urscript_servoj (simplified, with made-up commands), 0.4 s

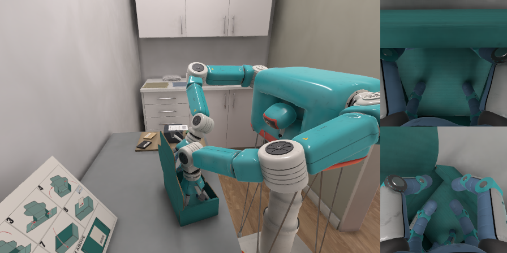R joints 94 31 -104 99 52 -60 -70, 529 -62 895, 57 4 -82, -82 8 -56, 37, tips 0 -29 122, 23 0 120, 0 21 120, -23 0 121. L joints 75 23 -83 72 -99 74 113, 493 69 815, -1 0 -100, 65 76 -1, 85, tips 0 50 123, 51 0 123, 0 -49 123, -50 0 123. Torso joints 457. Base. Camera 647 620 1374, -24 -89 -40, -96 27 -1
right: servoj([1.6443, 0.5384, -1.8173, 1.7299, 0.9050, -1.0436, -1.2222])
right: rq_move(181)
right: set_thumb([0.000, -0.029, 0.122])
right: set_index([0.023, 0.000, 0.120])
right: set_middle([0.000, 0.021, 0.120])
right: set_ring([-0.023, 0.000, 0.121])
left: servoj([1.3103, 0.4081, -1.4455, 1.2546, -1.7280, 1.2991, 1.9808])
left: rq_move(82)
left: set_thumb([0.000, 0.050, 0.123])
left: set_index([0.051, 0.000, 0.123])
left: set_middle([0.000, -0.049, 0.123])
left: set_ring([-0.050, 0.000, 0.123])
set_torso([0.457])
set_base([0.000, 0.000, 0.0000])

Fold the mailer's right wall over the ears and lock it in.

right: servoj([1.6707, 0.5598, -1.7783, 1.6326, 1.3078, -0.9991, -1.5854])
right: rq_move(153)
right: set_thumb([0.000, -0.032, 0.123])
right: set_index([0.032, 0.000, 0.123])
right: set_middle([0.000, 0.032, 0.124])
right: set_ring([-0.031, 0.000, 0.123])
left: servoj([1.3071, 0.4078, -1.4482, 1.2542, -1.7319, 1.2947, 1.9819])
left: rq_move(81)
left: set_thumb([0.000, 0.049, 0.123])
left: set_index([0.049, 0.000, 0.123])
left: set_middle([0.000, -0.049, 0.122])
left: set_ring([-0.047, 0.000, 0.123])
set_base([0.000, 0.000, 0.0001])
